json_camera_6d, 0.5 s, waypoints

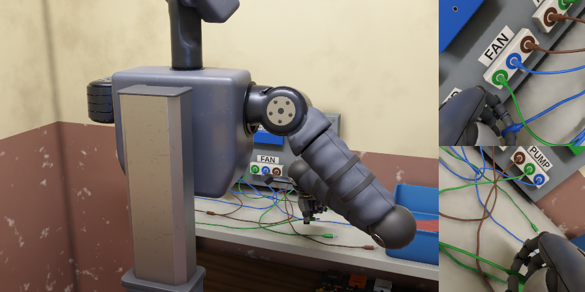R 263 226 1435, 11 96 27, 38 -29 88, 0, tips 18 40 104, 19 60 107, 6 45 62, -10 43 56, -22 42 51. L 56 124 1709, -3 93 36, -60 27 -76, 0, tips 16 -37 104, 18 -57 108, 6 -43 64, -10 -41 57, -21 -40 52. Base. Camera 673, -2 -96 -28
{"right": {"position": [0.263, 0.226, 1.435], "rotation": [-0.917, -0.008, 0.398, 0.383, -0.292, 0.876], "gripper": 0.000, "thumb": [0.018, 0.040, 0.104], "index": [0.019, 0.060, 0.107], "middle": [0.006, 0.045, 0.062], "ring": [-0.010, 0.043, 0.056], "little": [-0.022, 0.042, 0.051]}, "left": {"position": [0.056, 0.124, 1.709], "rotation": [0.802, 0.239, -0.548, -0.596, 0.267, -0.757], "gripper": 0.000, "thumb": [0.016, -0.037, 0.104], "index": [0.018, -0.057, 0.108], "middle": [0.006, -0.043, 0.064], "ring": [-0.010, -0.041, 0.057], "little": [-0.021, -0.040, 0.052]}, "base": [0.000, 0.000, 0.000]}

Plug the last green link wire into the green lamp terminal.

{"right": {"position": [0.263, 0.226, 1.435], "rotation": [-0.917, -0.008, 0.398, 0.383, -0.292, 0.876], "gripper": 0.000, "thumb": [0.021, 0.059, 0.091], "index": [0.022, 0.040, 0.094], "middle": [0.006, 0.044, 0.063], "ring": [-0.011, 0.042, 0.056], "little": [-0.021, 0.041, 0.051]}, "left": {"position": [0.054, 0.105, 1.705], "rotation": [0.802, 0.238, -0.548, -0.596, 0.263, -0.758], "gripper": 0.000, "thumb": [0.021, -0.058, 0.091], "index": [0.024, -0.035, 0.092], "middle": [0.006, -0.044, 0.063], "ring": [-0.011, -0.042, 0.056], "little": [-0.021, -0.041, 0.051]}, "base": [0.000, 0.000, 0.000]}
